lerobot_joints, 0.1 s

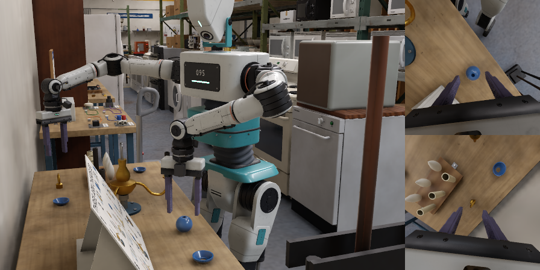R joints 101 56 -116 70 -78 76 -89, 525 -452 155, 0 0 -100, 98 18 0, 60. L joints 87 47 -112 117 -103 70 -70, 376 195 73, 0 0 -100, -61 79 0, 77. Torso joints 395. Base. Camera 1129 1210 597, -62 -76 -22, -77 63 0
{"right_j1.pos": 100.5, "right_j2.pos": 56.3, "right_j3.pos": -116.4, "right_j4.pos": 70.3, "right_j5.pos": -78.0, "right_j6.pos": 75.6, "right_j7.pos": -89.3, "right_grip.pos": 47, "left_j1.pos": 87.0, "left_j2.pos": 47.3, "left_j3.pos": -111.9, "left_j4.pos": 117.1, "left_j5.pos": -103.5, "left_j6.pos": 69.6, "left_j7.pos": -69.9, "left_grip.pos": 61, "t1.pos": 395.3, "forward.pos": 0.0, "left.pos": 0.0, "turn_left.pos": 0.0}

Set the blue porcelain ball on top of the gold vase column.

{"right_j1.pos": 99.5, "right_j2.pos": 56.0, "right_j3.pos": -116.6, "right_j4.pos": 70.2, "right_j5.pos": -78.6, "right_j6.pos": 74.4, "right_j7.pos": -88.9, "right_grip.pos": 47, "left_j1.pos": 87.0, "left_j2.pos": 47.3, "left_j3.pos": -111.9, "left_j4.pos": 117.1, "left_j5.pos": -103.5, "left_j6.pos": 69.7, "left_j7.pos": -70.0, "left_grip.pos": 61, "t1.pos": 395.4, "forward.pos": 0.0, "left.pos": 0.0, "turn_left.pos": 0.0}
